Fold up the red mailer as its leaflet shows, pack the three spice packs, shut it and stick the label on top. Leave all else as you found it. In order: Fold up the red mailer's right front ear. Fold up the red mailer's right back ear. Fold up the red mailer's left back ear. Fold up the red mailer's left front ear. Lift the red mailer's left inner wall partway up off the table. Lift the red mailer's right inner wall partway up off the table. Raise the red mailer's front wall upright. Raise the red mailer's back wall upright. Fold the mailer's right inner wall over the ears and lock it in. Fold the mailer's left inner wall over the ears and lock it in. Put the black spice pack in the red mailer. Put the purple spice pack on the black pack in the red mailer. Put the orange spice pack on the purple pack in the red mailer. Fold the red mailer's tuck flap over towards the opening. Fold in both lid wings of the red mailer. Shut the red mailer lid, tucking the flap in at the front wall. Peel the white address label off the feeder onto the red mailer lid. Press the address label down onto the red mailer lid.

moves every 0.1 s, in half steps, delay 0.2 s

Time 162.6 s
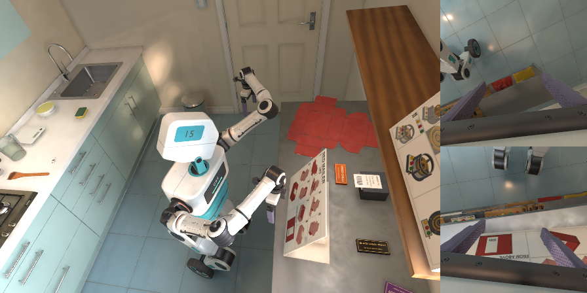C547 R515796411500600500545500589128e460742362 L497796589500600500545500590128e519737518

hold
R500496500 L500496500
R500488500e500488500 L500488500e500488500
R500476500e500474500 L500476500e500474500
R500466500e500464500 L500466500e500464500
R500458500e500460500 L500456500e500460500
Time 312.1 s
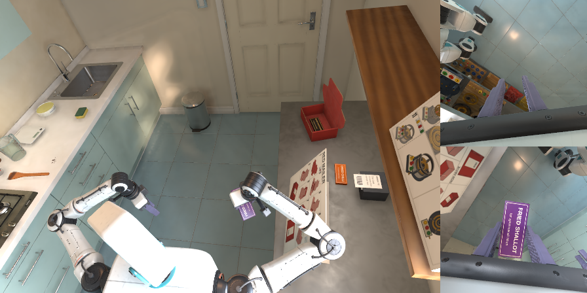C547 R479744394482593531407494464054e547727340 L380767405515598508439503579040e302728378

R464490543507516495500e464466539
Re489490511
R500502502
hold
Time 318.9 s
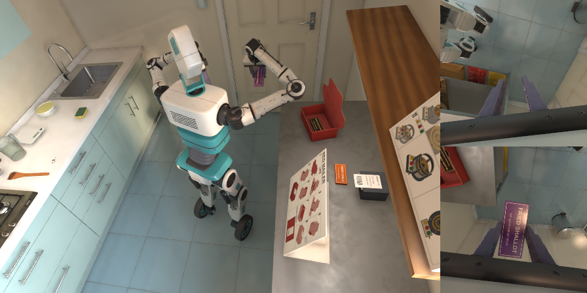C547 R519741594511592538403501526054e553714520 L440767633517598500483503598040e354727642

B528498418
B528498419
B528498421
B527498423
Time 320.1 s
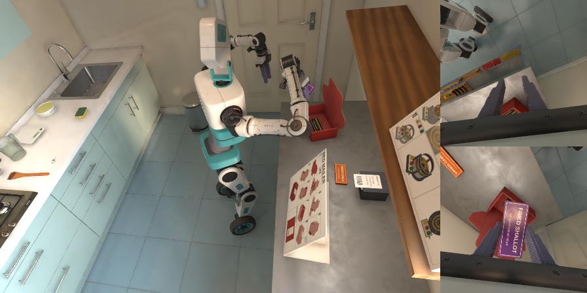C547 R567741537532592522442501581054e546714457 L532767618513598489550503587040e474727679

B514500461
B512500467
R500500502 B510499473
B507499480
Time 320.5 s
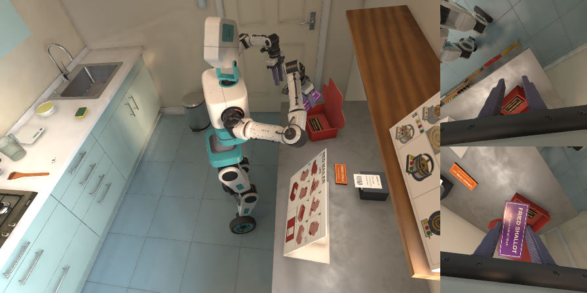C547 R572741523535592518453501588054e539714446 L547767608512598487561503579040e499727676

L498500502 B505500486
R500498502 B502501492
hold
hold
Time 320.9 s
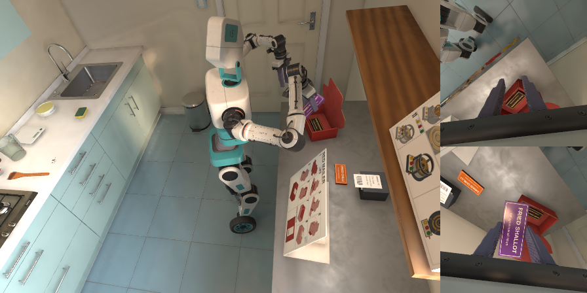C547 R573741516536592516459501591054e536714441 L553767603511598487565503576040e511727673

hold
hold
hold
hold
R515536530489476507500
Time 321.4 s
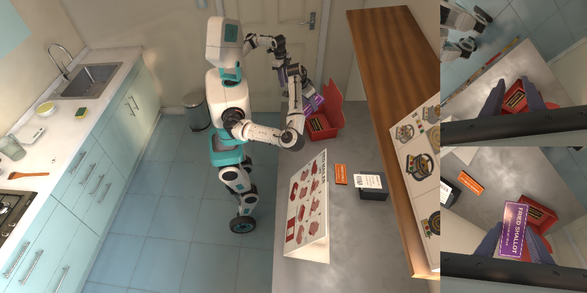C547 R573741517536592515459501591054e536714441 L553767603511598486565503576040e511727673

R533574557477450514500
R539588570472444517500
R538586568474444516500
R536584564475442514500
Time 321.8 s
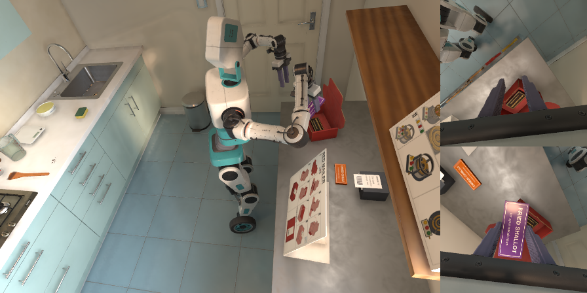C547 R578751525525596512438507578054e541717448 L553767603511598487565503576040e512727673

R536584564475442514500
R538584564475442514500
R540584564475442514500
R540582564475444514500e514516628
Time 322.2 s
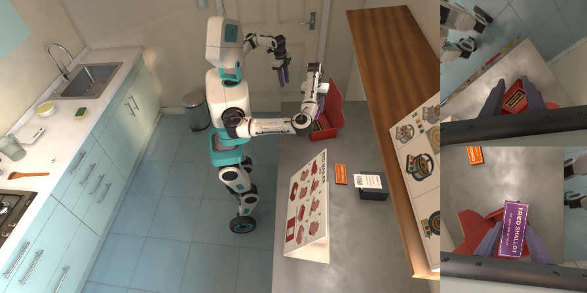C547 R585770539510600500410509542054e552722469 L553767603511598487565503576040e512727673

R538582560475446514500e501520633
R532572545481458508500e492524602
R521558528490474503500
R511532511496486502500
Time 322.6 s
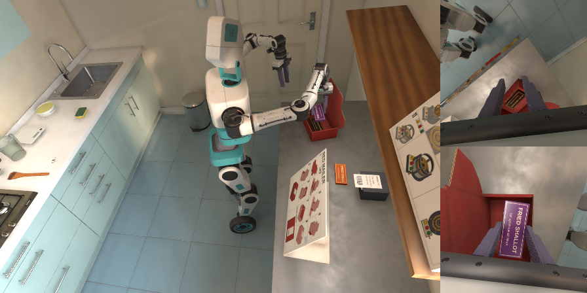C547 R593789553501598482400501500054e554727497 L553767603511598487565503576040e512727673

hold
hold
hold
hold
